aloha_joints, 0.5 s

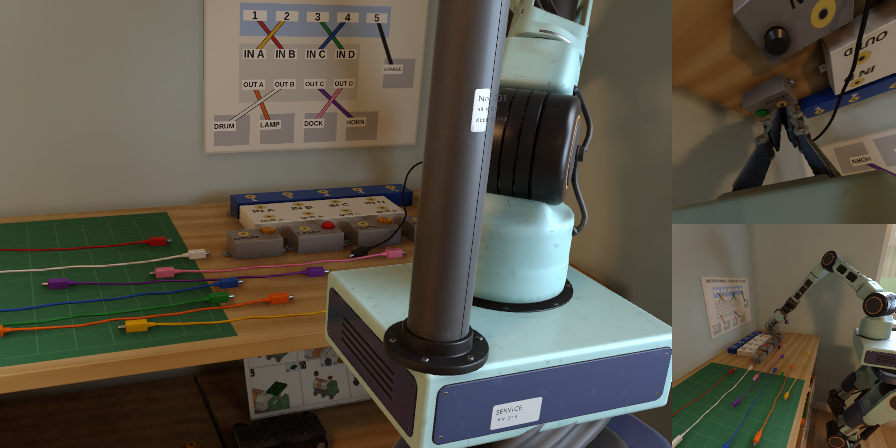R joints 43 52 22 93 42 -5 -63, 687 -303 70, 65 -18 -74, 26 96 0, 12. Torso joints 351. Base. Camera -597 453 501, 87 -37 -34, -37 -93 6
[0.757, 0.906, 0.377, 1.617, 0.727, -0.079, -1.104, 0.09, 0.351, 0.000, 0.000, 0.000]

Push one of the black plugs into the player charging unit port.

[0.773, 0.950, 0.401, 1.598, 0.703, -0.101, -1.108, 0.00, 0.351, 0.000, 0.000, 0.000]
